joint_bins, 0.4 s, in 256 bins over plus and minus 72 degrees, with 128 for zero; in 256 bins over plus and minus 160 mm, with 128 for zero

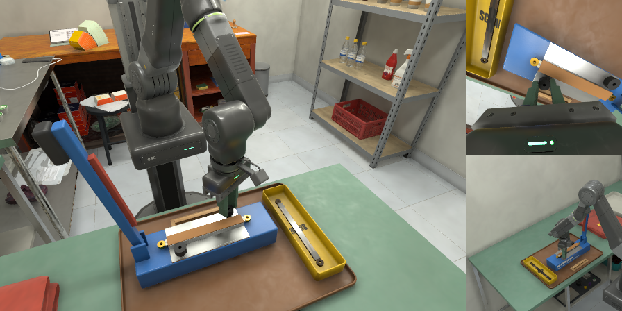R joints -14 42 95 0 43 168, 525 45 95, 0 0 -100, 43 -90 0, 23. Torso joints 484. Base. Camera 928 -133 573, -73 35 -59, 44 90 -1

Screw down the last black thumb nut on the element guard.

128 128 128 128 128 105 80 128 128 128 128
